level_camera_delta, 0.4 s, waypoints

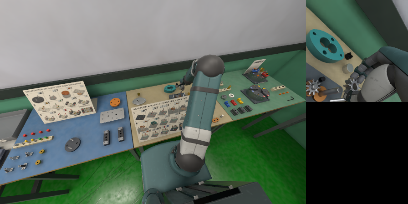R 273 679 678, 20 98 1, -4 0 100, 24, tips 15 27 124, 21 65 125, 4 68 125. Base. Camera 818, 0 80 60, 100 0 0

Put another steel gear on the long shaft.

R494502493499500500485t500511497i500494498m500495499 B500500500
